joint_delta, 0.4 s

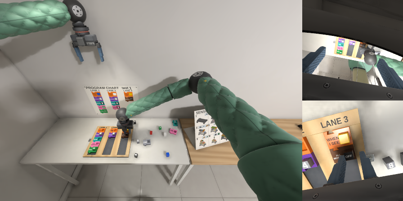R joints 88 5 -117 99 -99 63 -83, 611 193 60, 1 0 -100, 0 -100 0, 30. L joints 121 55 -104 100 109 -98 44, 756 352 575, 0 0 -100, 0 -100 0, 110. Torso joints 751. Camera 151 7 761, 77 0 -63, 0 -100 0

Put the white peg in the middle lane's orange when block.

R527591474577486481482500 L499500502499500498500500 T498
